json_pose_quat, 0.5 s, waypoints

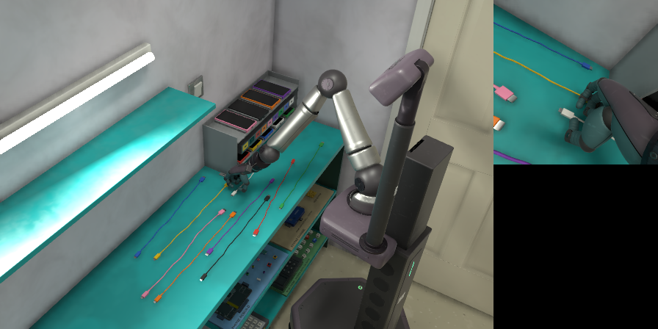R 543 165 816, -4 20 -98, 98 19 0, 9, tips 18 30 105, 18 64 107, 7 44 73, -10 40 65, -22 39 59. Base. Camera -466 1211 2165, 52 -57 -64, -73 -68 1
{"arm": {"position": [0.543, 0.165, 0.816], "rotation": [0.080, -0.632, -0.768, -0.067], "gripper": 0.009, "thumb": [0.018, 0.030, 0.105], "index": [0.018, 0.064, 0.107], "middle": [0.007, 0.044, 0.073], "ring": [-0.010, 0.040, 0.065], "little": [-0.022, 0.039, 0.059]}, "base": [0.000, 0.000, 0.000]}

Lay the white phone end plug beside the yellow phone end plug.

{"arm": {"position": [0.544, 0.170, 0.793], "rotation": [0.080, -0.634, -0.766, -0.067], "gripper": 0.011, "thumb": [0.018, 0.028, 0.106], "index": [0.018, 0.066, 0.108], "middle": [0.007, 0.044, 0.074], "ring": [-0.010, 0.041, 0.066], "little": [-0.022, 0.039, 0.060]}}
